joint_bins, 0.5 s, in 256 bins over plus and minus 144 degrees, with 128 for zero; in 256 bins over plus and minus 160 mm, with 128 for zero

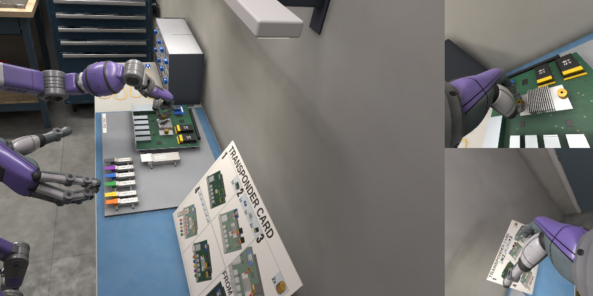R joints 39 75 41 139 -114 95 -42, 421 -356 414, 86 43 -26, 35 -89 -30, 96, tips 15 -12 123, 21 106 124, 4 106 125, -13 107 122. L joints 75 32 -32 77 25 -80 35, 660 294 52, 0 1 -100, -95 -31 0, 0, tips 15 -37 123, 16 -59 124, 6 -44 69, -10 -40 61. Torso joints 438. Base. Camera 487 -845 815, 28 74 -61, 96 -27 11

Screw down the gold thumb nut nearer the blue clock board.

128 128 128 128 128 128 128 255 128 128 128 128 128 128 128 128 128 128 128 128 136 129 129 108 162 132 65 0 125 152 143 123 106 144 128 128 124 128 127 124 128 128 128 128
